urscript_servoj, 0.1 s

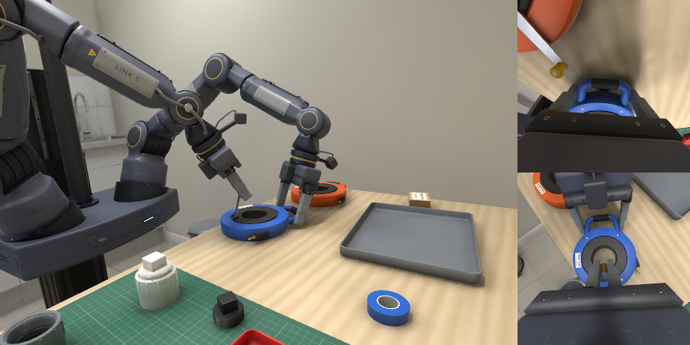R joints -20 41 13 99 -34 26 3, 499 73 88, 32 39 -87, 77 -64 0, 12. L joints -3 56 -6 62 0 74 52, 569 158 19, -22 -27 -94, 78 -63 0, 95. Torso joints 441. Camera 853 -467 277, -49 85 -22, 87 49 -6
servoj([-0.3451, 0.7151, 0.2316, 1.7327, -0.5860, 0.4514, 0.0590]) # right
rq_move(228) # right
servoj([-0.0445, 0.9779, -0.0982, 1.0877, 0.0080, 1.2921, 0.9024]) # left
rq_move(35) # left
set_torso([0.441])

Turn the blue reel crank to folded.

servoj([-0.3672, 0.7917, 0.2046, 1.6810, -0.6030, 0.4229, 0.0744]) # right
rq_move(233) # right
servoj([-0.0446, 0.9779, -0.0979, 1.0874, 0.0091, 1.2939, 0.9027]) # left
rq_move(58) # left
